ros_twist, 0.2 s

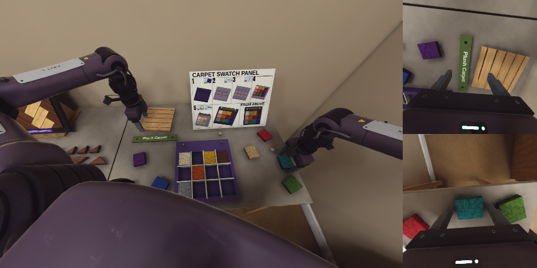R 514 -248 846, 0 0 -100, -90 -44 0, 85. L 411 444 941, 0 0 -100, 90 44 0, 85. Base. Head 22 55. Camera 123 28 1436, 54 21 -82, 37 -93 0

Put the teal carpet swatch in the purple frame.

right_twist: {linear: {x: 0.001, y: 0.001, z: 0.002}, angular: {x: 0.00, y: 0.00, z: 0.00}}
right_gripper: {position: 0.052}
left_twist: {linear: {x: 0.000, y: 0.000, z: 0.000}, angular: {x: 0.00, y: 0.00, z: 0.00}}
left_gripper: {position: 0.085}
cmd_vel: {linear: {x: 0.000, y: 0.000}, angular: {z: 0.00}}
head: {pan: 0.00, tilt: 0.00}
